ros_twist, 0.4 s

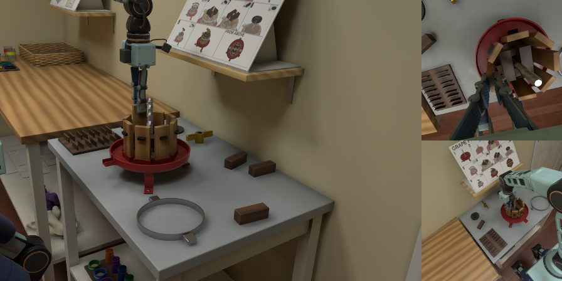R 478 -28 191, 0 -1 -100, 5 -100 1, 11. Base. Camera 19 -1106 550, 51 77 -37, 84 -54 5

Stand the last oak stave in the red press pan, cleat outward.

twist: {linear: {x: 0.000, y: 0.000, z: -0.022}, angular: {x: 0.00, y: 0.00, z: -0.02}}
gripper: {position: 0.000}
cmd_vel: {linear: {x: 0.000, y: 0.000}, angular: {z: 0.000}}
